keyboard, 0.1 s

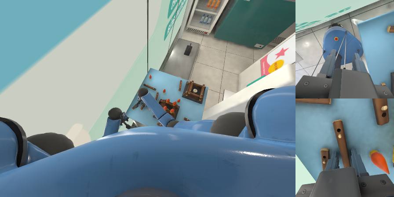R -34 845 331, 0 100 0, 88 0 -47, 33. L -186 775 156, 0 100 0, 80 0 59, 42. Base. Camera 860, 0 91 42, 100 0 0

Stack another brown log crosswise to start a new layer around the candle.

R> x33
